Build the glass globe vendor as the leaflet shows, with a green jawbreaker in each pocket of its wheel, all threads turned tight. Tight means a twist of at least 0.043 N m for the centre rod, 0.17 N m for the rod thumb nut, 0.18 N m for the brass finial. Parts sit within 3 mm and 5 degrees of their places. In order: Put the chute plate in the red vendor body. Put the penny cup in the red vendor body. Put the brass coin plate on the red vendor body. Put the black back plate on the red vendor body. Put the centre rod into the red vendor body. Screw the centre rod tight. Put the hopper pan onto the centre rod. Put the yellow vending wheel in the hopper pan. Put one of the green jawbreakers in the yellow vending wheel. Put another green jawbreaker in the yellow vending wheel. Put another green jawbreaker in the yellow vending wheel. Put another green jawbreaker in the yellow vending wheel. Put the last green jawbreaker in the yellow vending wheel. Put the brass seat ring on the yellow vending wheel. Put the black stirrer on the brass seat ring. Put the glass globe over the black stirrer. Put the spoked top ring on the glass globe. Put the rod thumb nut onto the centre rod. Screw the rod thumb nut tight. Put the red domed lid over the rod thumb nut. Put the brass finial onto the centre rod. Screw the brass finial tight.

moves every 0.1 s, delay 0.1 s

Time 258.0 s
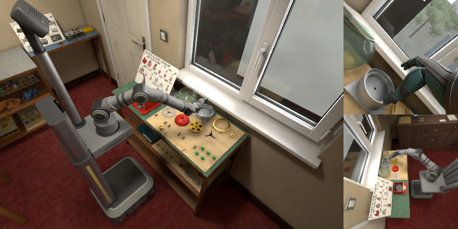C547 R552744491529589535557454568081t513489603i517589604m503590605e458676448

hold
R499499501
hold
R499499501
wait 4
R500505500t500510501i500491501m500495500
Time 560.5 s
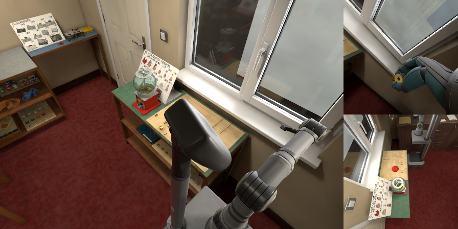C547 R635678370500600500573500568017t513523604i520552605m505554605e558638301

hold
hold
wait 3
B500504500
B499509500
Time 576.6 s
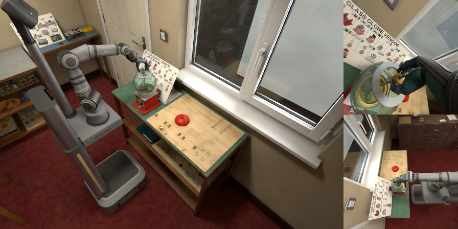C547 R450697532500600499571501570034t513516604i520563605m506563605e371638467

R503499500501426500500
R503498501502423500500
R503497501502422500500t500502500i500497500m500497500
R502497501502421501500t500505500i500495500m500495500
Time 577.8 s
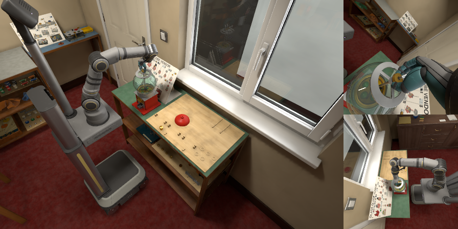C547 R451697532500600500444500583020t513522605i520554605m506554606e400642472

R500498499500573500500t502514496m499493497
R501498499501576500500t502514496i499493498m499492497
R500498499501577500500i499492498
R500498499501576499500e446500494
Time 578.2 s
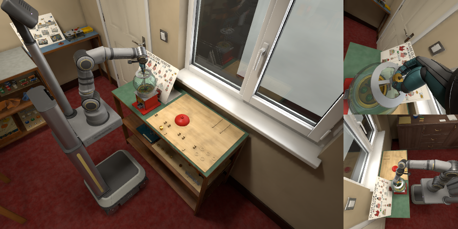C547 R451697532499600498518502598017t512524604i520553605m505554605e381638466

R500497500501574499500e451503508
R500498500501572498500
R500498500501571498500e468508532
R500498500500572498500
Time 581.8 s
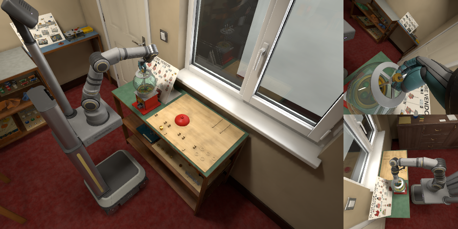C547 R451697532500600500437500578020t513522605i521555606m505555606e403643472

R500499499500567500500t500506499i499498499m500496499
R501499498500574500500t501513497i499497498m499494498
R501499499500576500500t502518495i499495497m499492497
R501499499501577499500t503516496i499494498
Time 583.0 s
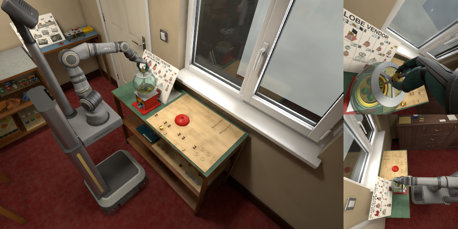C547 R450697532499600501600501495017t512525604i521555605m506555606e364643484

R501499500499578499500
R501501500499576500500
R501501501499558501500
R501501500499535501500
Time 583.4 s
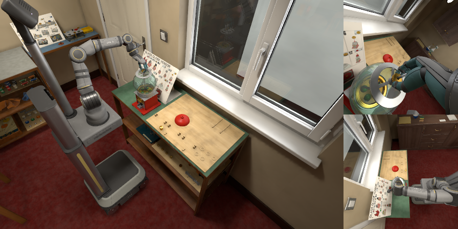C547 R451697532501600500556500417017t511524604i520554605m506554605e369655507

R500500500500516501500
R500500500t504514496
Rt504513496i499495498
Rt503510498i499496499m499495498
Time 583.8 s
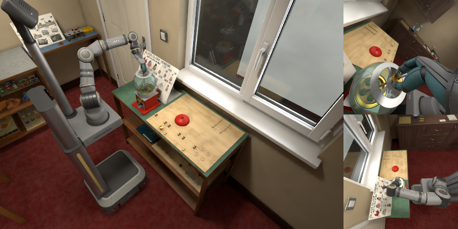C547 R451697532500600500544500410017t512524604i520554605m506553605e372657510

Rt502508498i499496499
Rt501503499i500498500m500498499
Rt499500500i500499500m501500500
Rt500499500i500501500m501501500
Rt500498500i500502500m500502500
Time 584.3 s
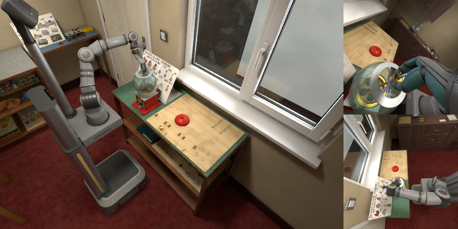C547 R451697532500600500544500410021t512522604i521556605m506555605e372657510

Rt500498500i500502500m500502500
Rt500496500i500504500m500505500
Rt500495500i500506500m500507500
Ri499504500m500505500
hold
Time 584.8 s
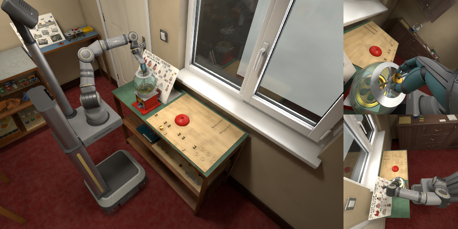C547 R451697532500600500544500410031t512518604i521561605m506562605e372657510

R501499499500498500500
R501499499500481500500t501499500
R501499499500458500500
R500499498500439500500
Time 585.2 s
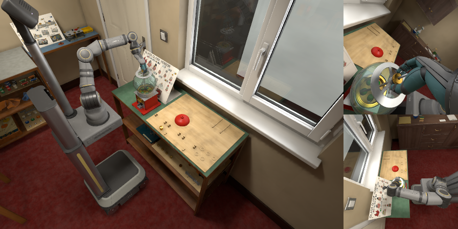C547 R451697532500600500559500419032t513517604i520562605m506562605e369655506

R500499498500429500500
R501501499499424500500
R501504500499423500500
R501506501499424500500
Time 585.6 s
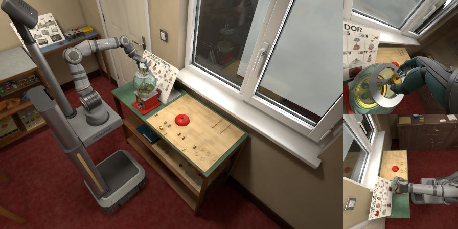C547 R451696532500600500600500496033t513517604i520562605m506562605e364642483

R500507501499426500500
R501505500500429500500
R502502499500430499500
R503500499501429499500
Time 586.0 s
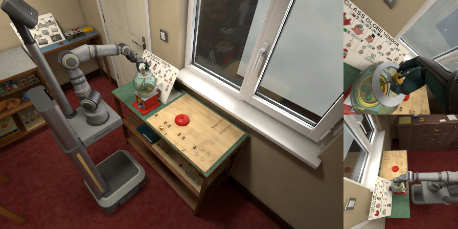C547 R450697532499600499579502561033t513517604i520562605m506562605e370638468

R503499500501427499500
R503498501502424500500
R503497502502423500500
R502497502502422500500t500505500i500495500m500495500
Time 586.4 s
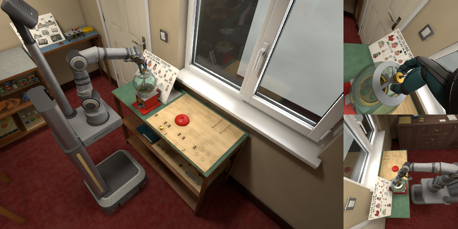C547 R451698531500600498511502599033t513517604i520562605m506562605e384638467

R501497501502421501500e568517515
R501497500502432501500t500505500i500495500m500495500
R502497499502455501500t500504500i500495500m500495500
R502497499502477501500t500504500i500495500m500495500
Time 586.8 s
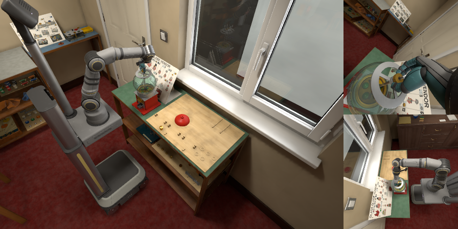C547 R451698532501600499440501580022t513522604i520556605m506556605e403643472

Rt500504500i500497500m500495500
R500498499500508501500t500501499i500498499m500499499
R500498499500532500500t500507498i499496498m500497498
R500498499500554500500t500511497i499494498m500496498
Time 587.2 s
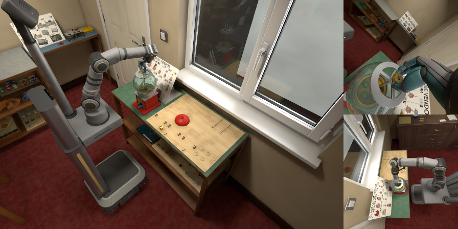C547 R451697532500600500443500582019t513523604i520555605m506554605e402643471

R500498499500568500500
R500498499500575500500t502510498m499495499
R500499499501577500500t503512497i499494499m499494498
R500498499501577499500t504513496i499493498
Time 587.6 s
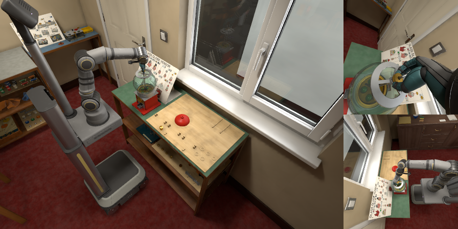C547 R451698532499600498516502599017t511524604i520554605m505553605e384638467

R500498499501575499500t504514496m500494497e447501501
R500498500501573499500t504513496i499492497
R500498501501571498500m500493497e463507524
R500498501501571498500
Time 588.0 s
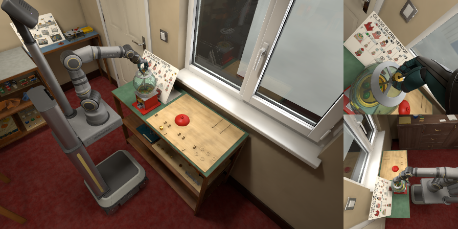C547 R451698532498600499582502557017t512525604i520555605m505554605e369638469

R500498501500573498500e481511544
R501497501500575498500e489516557
R501497501499577498500
R501498501499578498500t502509497i499493498m500495498
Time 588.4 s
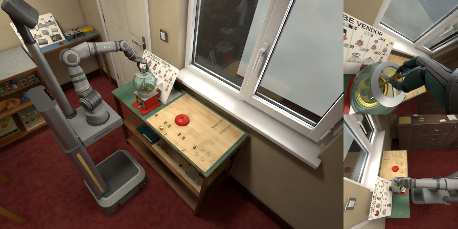C547 R451697532499600501598501480017t513525604i520555605m505553605e364643485

R501499501499579499500t501503499i500498499m500499499
R501501501499575500500t500499500i500501500m500501500
R501503501499554501500i500502500m500502500
R501503501499531501500t501499500i500503500m500502500
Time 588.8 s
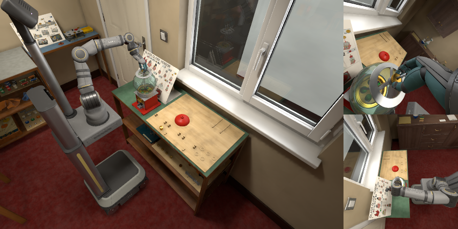C547 R451697532500600500555500416020t511523604i521556605m505555605e370655507

Rt501499500i500503500m500503500
R500500500500501500500t501495500i500506500m500506500
R501499499500478500500t500494500i500504500m500506500
R501499499500454500500m500504500
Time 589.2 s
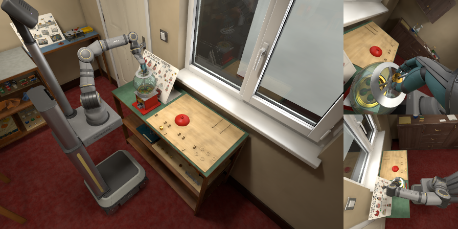C547 R451697532500600500550500413029t513519604i521561605m505561605e371656509

R500499498500436500500i499501500e475460437
R500499499500427500500
R500502499500424500500
R501505500499423501500e505472425
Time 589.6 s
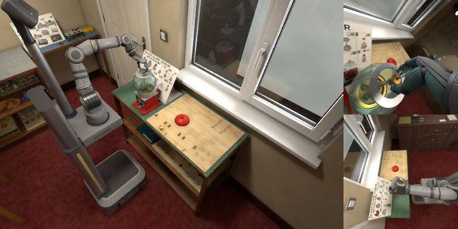C547 R451695532500600501595500469033t512516604i520562605m505562605e364644487

R501507501499425500500e509482440
R501505501499427500500e513489454
R501503500500429499500
R502501499500430499500
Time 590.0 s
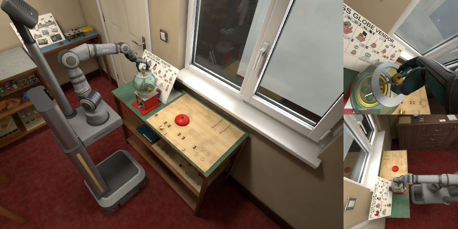C547 R450697532499600499587502548033t512516604i520562605m505562605e368639470

R503500500501429499500
R503499500501426499500
R503498501502424500500
R503497502502422500500t501501500
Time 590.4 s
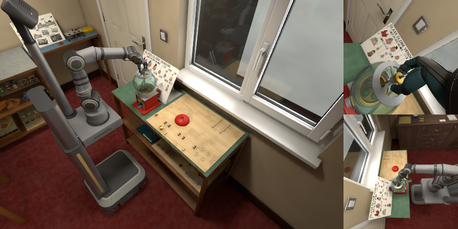C547 R451698531500600497517503598033t512516604i520562605m505562605e381638467

R502497502502422500500t501505500i500496500m500495500
R501497501502422501500
R501498499502436501500t500504500i500496500m500495500
R501498499502459501500t500503500i500496500m500495500
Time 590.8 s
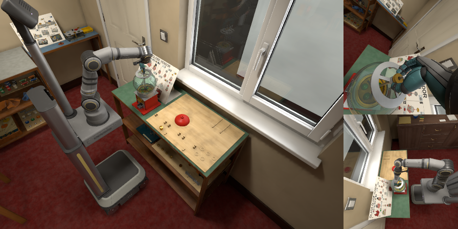C547 R451698532501600499448501585024t513521604i520558605m505558605e400642471

R501498499501480501500t500503500i500496500m500495500
Rt500503500i500496500m500495500
R500499500500513501500t500499500i500496500m500499500
R500499500500537500500t500501500i501500500m500499500
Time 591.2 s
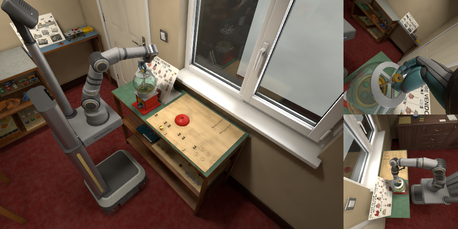C547 R451698532500600500436500577020t513522605i520554605m505554606e404644473

R500499499500559500500t500508498i500498499m500497498
R500498499500571500500t501514497i499496499m500494498
R501499498501576500500t501514496i499495498m499493497
R501499499501577500500t502514496i499495498m499492497
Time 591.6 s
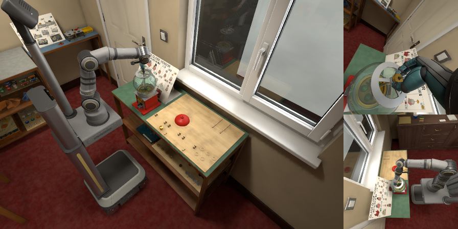C547 R451698532500600499500501600017t513524604i520554605m506554606e387638468

R500498499501576499500t502514496i499494498m499490496e444498493
R500498500501574499500e450502504
R500498500501572498500
R500498500501571498500e466507526
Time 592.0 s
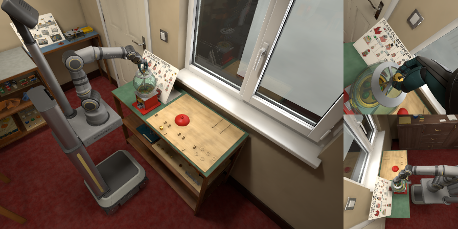C547 R451698532498600499579502561017t513525604i520554605m505554606e371638467

R501498500500571498500
R501498500500573498500e484511547
R501497500500575498500e490517560
R501497500500577498500
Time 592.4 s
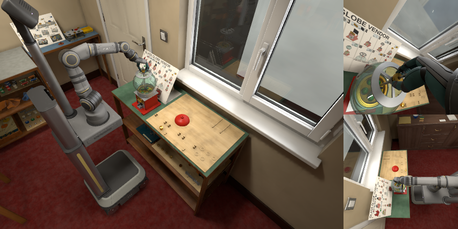C547 R451697532499600501600501497017t513525604i520554605m505555606e364641480

R501498500499578499500
R501500500499578500500
R501501500499571501500
R500502500499549501500
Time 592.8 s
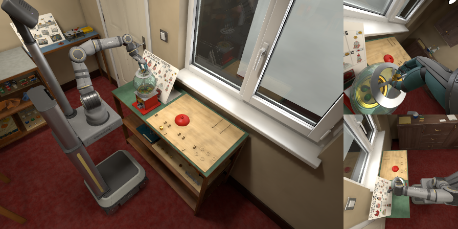C547 R451697532500600500557500418017t514525604i520554605m505554606e368653504

hold
Rt500513496
Rt499510497i499495499m500492497
R500500499500501500500t499509497
